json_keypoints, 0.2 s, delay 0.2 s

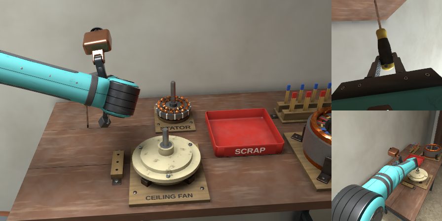R 342 373 179, -78 58 -24, -59 -81 0, 32. Camera 841 -394 639, -26 80 -53, 95 30 -3
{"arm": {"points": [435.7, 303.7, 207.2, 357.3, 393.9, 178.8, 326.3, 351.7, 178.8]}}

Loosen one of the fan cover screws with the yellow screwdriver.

{"arm": {"points": [436.1, 303.8, 203.7, 357.1, 393.2, 175.4, 327.2, 352.7, 175.4]}}
